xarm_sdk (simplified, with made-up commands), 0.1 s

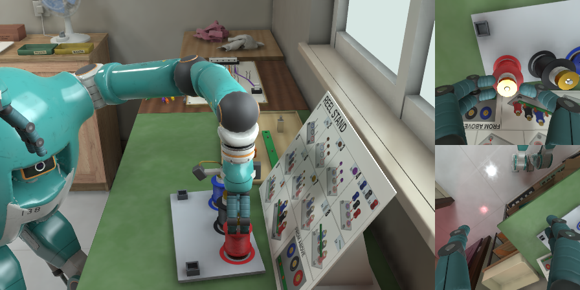R 379 -223 280, 0 0 -100, 0 100 0, 126, tips 0 -75 146, 12 74 147, -12 74 147. L 648 70 88, 0 0 -100, -52 85 0, 35, tips 0 27 130, 12 -26 131, -12 -26 131. Base. Camera 1009 -551 628, -49 74 -46, 84 54 -2
right.set_servo_cartesian([378.7, -222.7, 280.0, -180.0, 0.1, -180.0])
right.set_gripper_position(850)
right.move_thumb(0.0, -74.9, 145.6)
right.move_index(11.5, 73.6, 146.7)
right.move_middle(-11.5, 73.6, 146.7)
left.set_servo_cartesian([648.2, 70.1, 87.5, 179.9, 0.3, -148.7])
left.set_gripper_position(238)
left.move_thumb(0.0, 26.7, 129.7)
left.move_index(11.5, -25.8, 131.2)
left.move_middle(-11.5, -25.5, 130.8)
base.move(0.0, 0.0, 0.0)

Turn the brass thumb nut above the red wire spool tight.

left.set_servo_cartesian([648.3, 70.2, 87.4, 179.9, 0.3, -149.0])
left.set_gripper_position(168)
left.move_thumb(0.0, 19.7, 129.7)
left.move_index(11.5, -20.8, 131.2)
left.move_middle(-11.5, -21.0, 130.8)
base.move(-0.1, 0.0, 0.0)
